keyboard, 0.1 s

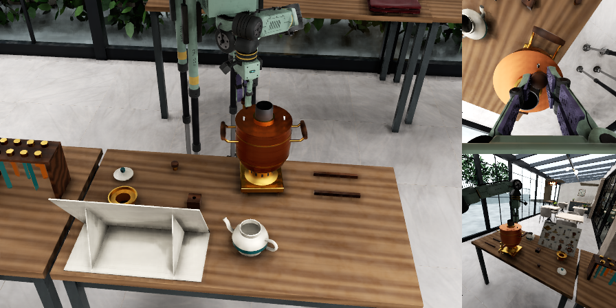R 44 889 1343, 0 100 0, -41 0 91, 26. Base. Camera 1243, 0 64 77, 100 0 0

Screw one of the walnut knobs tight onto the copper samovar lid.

> a1 f4 s2 x9
